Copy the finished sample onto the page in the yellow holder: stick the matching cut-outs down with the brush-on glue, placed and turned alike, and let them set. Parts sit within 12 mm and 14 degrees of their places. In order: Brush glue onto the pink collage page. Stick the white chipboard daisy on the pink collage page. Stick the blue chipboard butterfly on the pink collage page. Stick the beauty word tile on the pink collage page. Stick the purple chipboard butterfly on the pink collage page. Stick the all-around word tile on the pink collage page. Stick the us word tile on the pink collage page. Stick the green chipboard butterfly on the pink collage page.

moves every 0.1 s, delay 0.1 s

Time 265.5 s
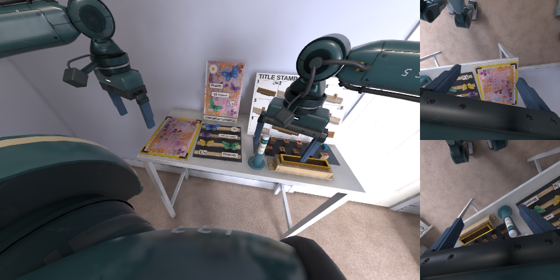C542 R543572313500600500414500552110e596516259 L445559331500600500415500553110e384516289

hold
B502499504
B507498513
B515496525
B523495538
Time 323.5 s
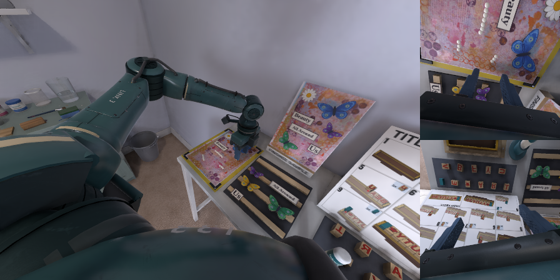C542 R607560269501600500414501552110e625524198 L531611342500600500573500568042e459535339

L523500471500499500500
L515500481
L508501489
L504500496
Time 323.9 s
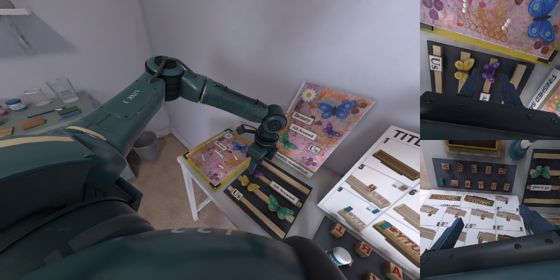C542 R607560269501600500414501552110e625524198 L541611329500600501572500569042e470534337

hold
hold
hold
L500505500
L500510500499499500500
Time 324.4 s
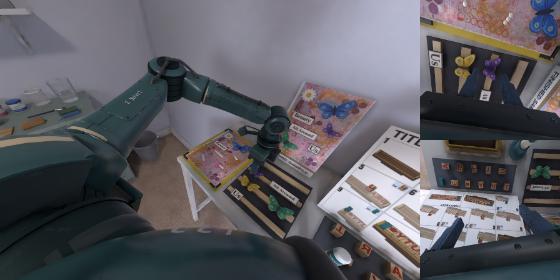C542 R607560269501600500414501552110e625524198 L542611328500600501572500569042e471534337

L500516501
L500518501
L500517500
L501512500
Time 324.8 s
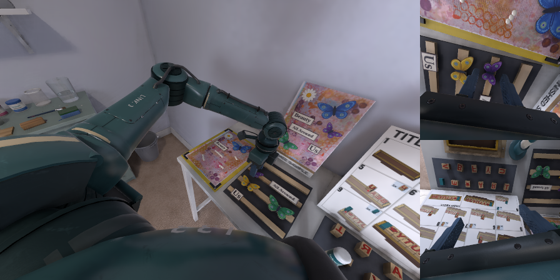C542 R607560269501600500414501552110e625524198 L542617328500600499572501570042e472538337

L500507500
hold
hold
L500499500500500499481
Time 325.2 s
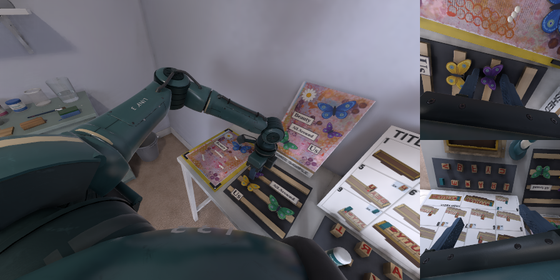C542 R607560269501600500414501552110e625524198 L542621328500600500572500570042e473540337

hold
hold
hold
hold
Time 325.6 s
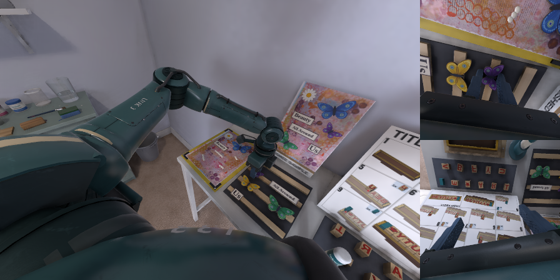C542 R607560269501600500414501552110e625524198 L542621328501600500572500570028e472540337

hold
L500500500500500500494
L500497500
L500492500e502491499
L500485500e499490500
L500481500e499491500
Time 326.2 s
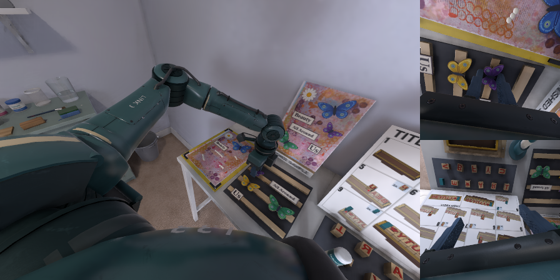C542 R607559269501600500414501552110e625523198 L542618328501600500572500570027e472537337

L500484501e498491500
L500490500
L500494500
L500498500
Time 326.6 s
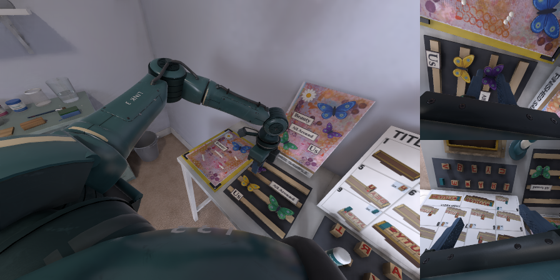C542 R607560269501600500414501552110e625524198 L542613328501600500572500570027e471535337

hold
hold
L497500504500502500500
L493501508500506501500
L486502515500511501500
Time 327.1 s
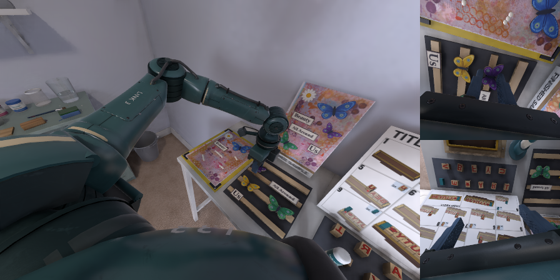C542 R607560269501600500414501552110e625524198 L542612329501600500573500569027e471535337

L481502521500515500500
L478502525500517500500
L477503526501518500500
L478504527501518500500
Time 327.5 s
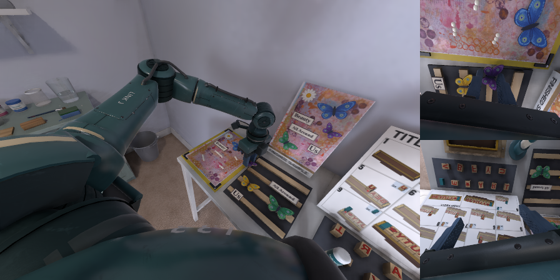C542 R607560269501600500414501552110e625524198 L535613337500600499585500553027e463536338

L479505525500517501500e482500501
L484510518500512501500
L491516511501507500500
L496517505501504500500
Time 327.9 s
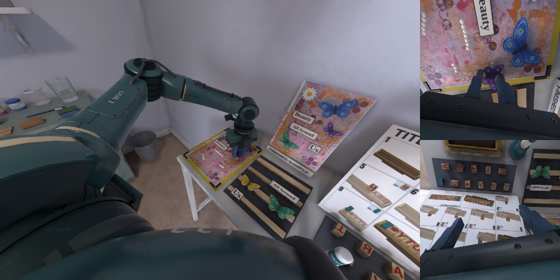C542 R607559269501600500414501552110e625523198 L526615347499600500595501532027e456536339

L498515501
L500508500
L500503500
hold
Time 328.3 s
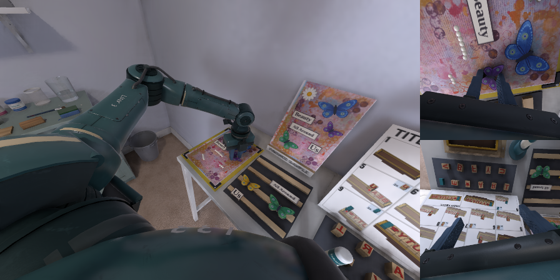C542 R607559269501600500414501552110e625523198 L525621348499600501596501528027e456539339

hold
L500500500499500500510
L500500500499500500506
hold
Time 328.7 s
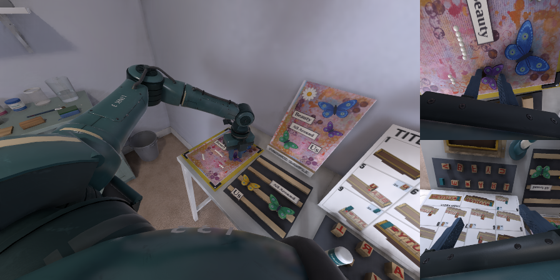C542 R607559269501600500414501552110e625523198 L525621348500600500596500528036e455539339

hold
L500497500
L500492500
L502484498500499500500
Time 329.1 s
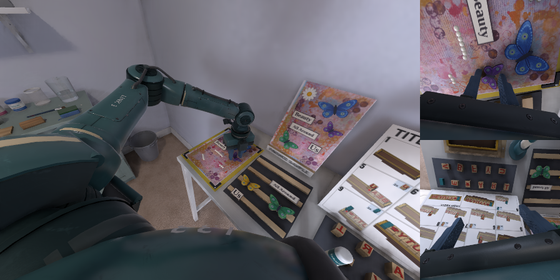C542 R607559269501600500414501552110e625523198 L525620348500600500596501528033e455539339

L506475494500498500500
L514475486501495500505
L524486475500492500500
L531496467500489500500e532495496
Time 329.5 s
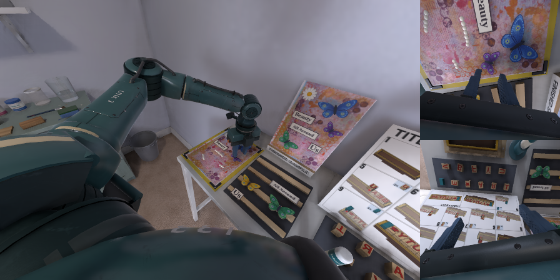C542 R607559269501600500414501552110e625523198 L529611344500600501594500534038e456535339

L534500464500488500500e536496494
L535500464500487500500e538498492
L534501465500487500500e535502491
L534501464500488500500e537500488
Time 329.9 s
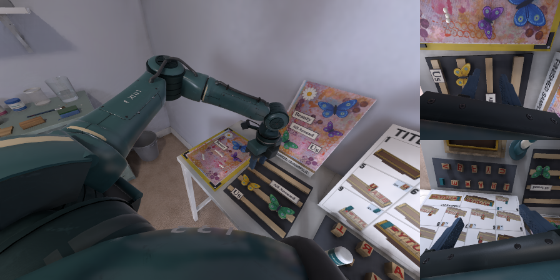C542 R607559269501600500414501552110e625523198 L544610329499600500587500550038e471533337

L534501464500488500500
L532500467500489499500
L528501471500490499500
L521500478500492500500
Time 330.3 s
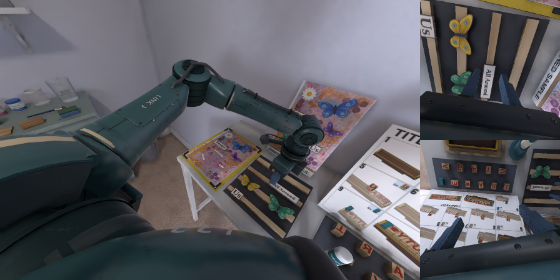C542 R607559269501600500414501552110e625523198 L558611314499600500577500564038e486534331

L514500485500495500500
L507500492
L503500497500499499500
hold
